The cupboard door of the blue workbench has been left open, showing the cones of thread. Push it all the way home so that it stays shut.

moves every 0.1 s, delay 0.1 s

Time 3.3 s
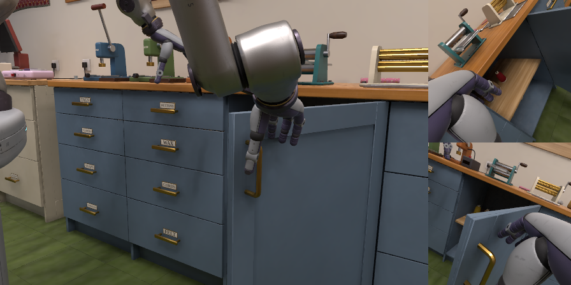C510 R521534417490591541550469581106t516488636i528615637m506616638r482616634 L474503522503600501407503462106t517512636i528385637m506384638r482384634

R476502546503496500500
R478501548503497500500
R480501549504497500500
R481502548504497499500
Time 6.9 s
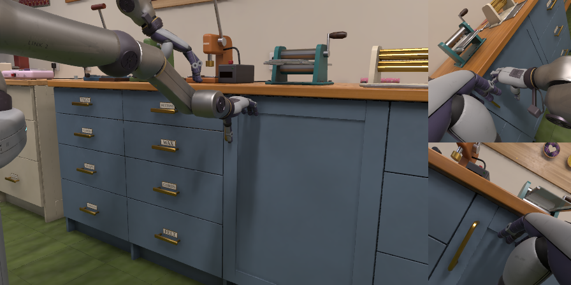C510 R521541544524575561547435560106t516488636i528615637m505614638r482616634 L474503522503600501407503462106t517512636i528385637m506384638r482384634

R503500504
R499502498m500505500
Ri501505498m500509499r499507499
Ri500504499m500508499r499506499 L500500500
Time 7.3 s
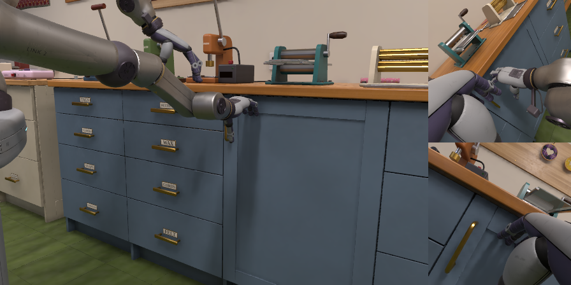C510 R522540544526573563547434558106t516488636i528614638m506613638r483614634 L474503523503600501407503462106t517512636i528385637m505384638r482384634

Ri500501500m500506499r500502499
R499500501
hold
R499501498m500506499
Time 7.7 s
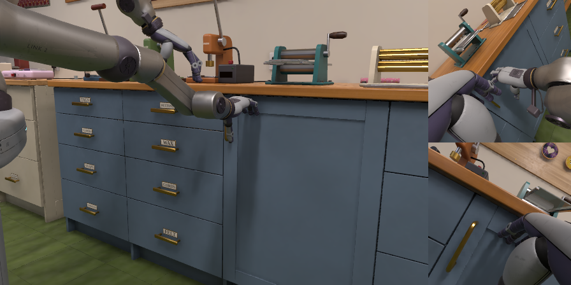C510 R521541544525574562547434559106t517488636i528615637m506614638r482616634 L474503522503600501407503462106t517512636i528385637m506384638r482384634

R497501491
R496500481
R495499470m500498500r500499501
R493499460m500496501
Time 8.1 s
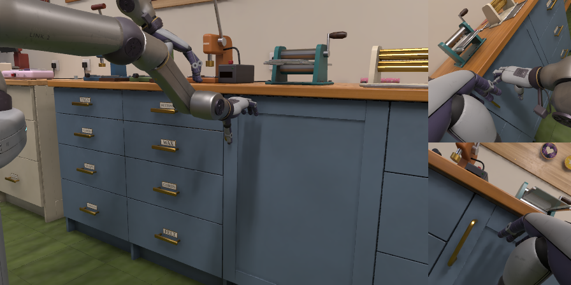C510 R520541539525575562547435559106t517488636i528615637m505620637r482617633 L474503523503600501407503462106t517512636i528385637m505384638r482384634

R492499454
R492500454
R492500456
R493500464
